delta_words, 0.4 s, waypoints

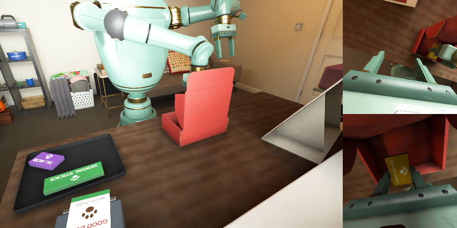R 101 287 682, -2 100 1, -90 -1 -43, 49. L 242 117 828, 15 96 -22, -81 0 -59, 76. Base. Camera 404, 0 45 89, 100 0 0

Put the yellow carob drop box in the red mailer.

R right 21 down 2 near 3 ccw 2 close 8 L right 0 B500500500
